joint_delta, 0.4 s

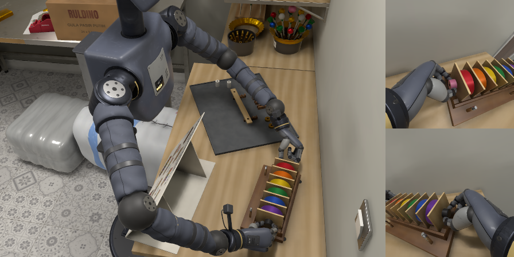R joints 64 52 -118 80 -109 -28 -116, 555 -212 66, 14 81 -58, 99 -6 15, 11, tips 15 28 124, 15 65 125, 6 43 70, -10 40 63, -21 39 57. L joints 34 34 -57 82 66 -27 39, 572 66 65, -8 -71 -69, -100 6 6, 9, tips 16 -30 124, 15 -65 125, 6 -44 71, -10 -40 63, -21 -39 56. Torso joints 844. Base. Camera 595 -914 1170, -27 67 -69, 94 33 -4

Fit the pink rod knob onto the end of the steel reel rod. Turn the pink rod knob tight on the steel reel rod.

R637459346492385565814489t502520494i503480494m500500496r500500496l500500497 L428507424463373963375491t501480494i503519494m500500496r500500496l500499497 B500500500
